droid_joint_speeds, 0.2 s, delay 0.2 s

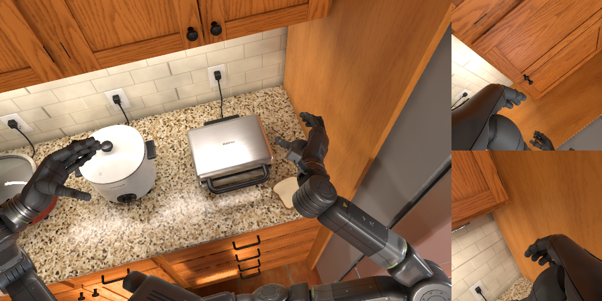R joints 41 106 1 132 65 -70 124, 390 -387 489, 83 30 -47, 42 -88 19, 74, tips 15 3 125, 21 91 126, 4 93 125, -12 91 122, -28 93 108. L joints 82 36 -14 119 87 -62 109, 319 73 642, -18 -98 8, -98 17 -11, 96, tips 15 12 123, 21 -106 124, 4 -106 125, -13 -107 122, -28 -104 102. Torso joints 381. Camera -79 -167 1232, 52 -5 -85, -23 -97 -9

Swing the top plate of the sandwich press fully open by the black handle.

[-0.43, -0.18, -0.25, 0.06, -0.78, 0.31, -0.29, 0.36, 0.000, 0.023, 0.001, 0.000, -0.029, 0.000, 0.000, -0.019, 0.000, 0.000, -0.016, 0.000, 0.000, -0.020, 0.003, 0.00, 0.00, 0.00, 0.00, 0.00, 0.00, 0.00, 0.00, 0.000, 0.000, 0.000, 0.000, 0.000, 0.000, 0.000, 0.000, 0.000, 0.000, 0.000, 0.000, 0.000, 0.000, 0.000, 0.000]
